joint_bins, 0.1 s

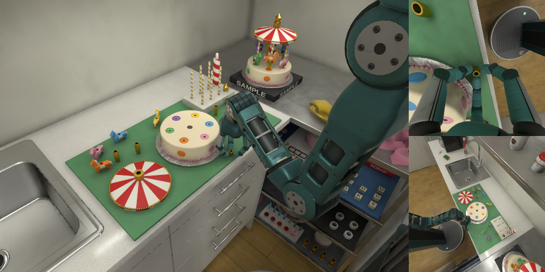R joints 14 -2 116 -19 -79 -152, 400 -115 32, 0 0 -100, -72 70 0, 20, tips 0 -19 152, 16 9 153, -16 9 153. Torso joints 806. Base. Camera 30 408 654, 51 -55 -66, -71 -70 2

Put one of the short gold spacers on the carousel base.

128 128 128 128 128 128 17 128 129 128 127 127 128 129 127 128 128 128 128 128
